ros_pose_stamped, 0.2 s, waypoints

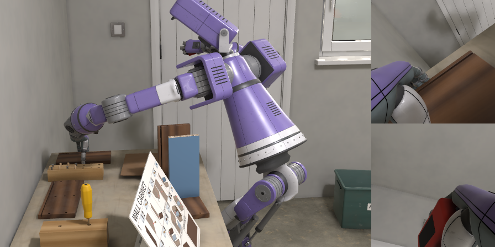R 538 -319 392, 66 -67 -34, 74 65 16, 33, tips 0 21 122, 24 65 125, 7 74 126, -14 66 121. L 602 324 9, 2 -2 -100, -72 70 -3, 96, tips 16 18 120, 21 -113 119, 4 -112 123, -13 -112 119. Base. Camera -1061 1599 791, 62 -73 -29, -76 -65 -1
right_pose: {position: {x: 0.5381, y: -0.3193, z: 0.3918}, orientation: {x: 0.379, y: 0.724, z: -0.176, w: 0.548}}
right_gripper: {position: 0.0332}
right_thumb: {thumb_x: 0.0002, thumb_y: 0.0215, thumb_z: 0.1218}
right_index: {index_x: 0.0241, index_y: 0.0654, index_z: 0.1247}
right_middle: {middle_x: 0.0071, middle_y: 0.0739, middle_z: 0.1259}
right_ring: {ring_x: -0.0139, ring_y: 0.0659, ring_z: 0.1213}
left_pose: {position: {x: 0.6018, y: 0.3236, z: 0.0093}, orientation: {x: -0.389, y: 0.921, z: -0.014, w: 0.006}}
left_gripper: {position: 0.0960}
left_thumb: {thumb_x: 0.0155, thumb_y: 0.0182, thumb_z: 0.1195}
left_index: {index_x: 0.0207, index_y: -0.1128, index_z: 0.1194}
left_middle: {middle_x: 0.0038, middle_y: -0.1120, middle_z: 0.1227}
left_ring: {ring_x: -0.0128, ring_y: -0.1117, ring_z: 0.1187}
base: {forward: 0.0000, left: 0.0000, turn_left: 0.000}

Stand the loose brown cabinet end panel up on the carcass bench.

right_pose: {position: {x: 0.5385, y: -0.3188, z: 0.3922}, orientation: {x: 0.379, y: 0.725, z: -0.176, w: 0.548}}
right_gripper: {position: 0.0181}
right_thumb: {thumb_x: 0.0138, thumb_y: 0.0706, thumb_z: 0.0987}
right_index: {index_x: 0.0200, index_y: 0.0381, index_z: 0.1125}
right_middle: {middle_x: 0.0055, middle_y: 0.0543, middle_z: 0.1186}
right_ring: {ring_x: -0.0107, ring_y: 0.0578, ring_z: 0.1192}
left_pose: {position: {x: 0.6009, y: 0.3232, z: 0.0123}, orientation: {x: -0.389, y: 0.921, z: -0.012, w: 0.005}}
left_thumb: {thumb_x: 0.0148, thumb_y: -0.0029, thumb_z: 0.1243}
left_index: {index_x: 0.0206, index_y: -0.1017, index_z: 0.1232}
left_middle: {middle_x: 0.0038, middle_y: -0.1007, middle_z: 0.1252}
left_ring: {ring_x: -0.0126, ring_y: -0.1082, ring_z: 0.1199}
base: {forward: 0.0002, left: -0.0001, turn_left: 0.000}
